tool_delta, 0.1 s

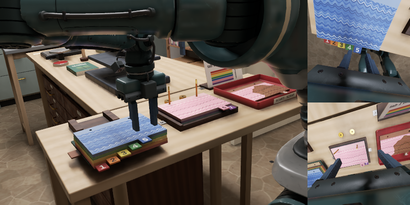R 136 215 1092, -1 100 2, 87 0 49, 110. L -47 310 695, 0 100 1, 85 0 52, 40. Base. Camera 423, -3 35 94, 100 8 0

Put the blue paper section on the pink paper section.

R500500500 L500497500501500500500 B500500500
